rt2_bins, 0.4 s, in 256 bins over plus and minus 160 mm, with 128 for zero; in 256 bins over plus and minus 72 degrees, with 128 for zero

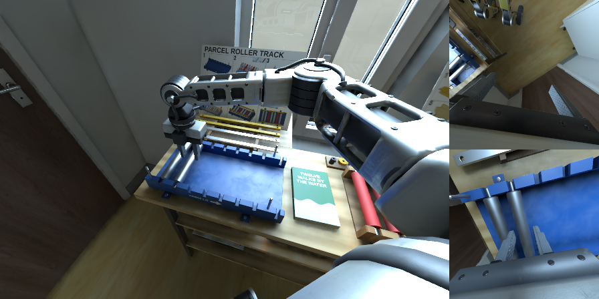R 505 -77 68, 0 0 -100, -64 -77 0, 37. L 360 330 340, 0 0 -100, 0 100 0, 110. Base. Head -23 44. Camera 116 -32 446, 67 -28 -69, -39 -92 0

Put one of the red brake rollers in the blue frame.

0 109 99 170 128 128 128 169 128 128 128 128 128 128 0 128 128 128 128 128
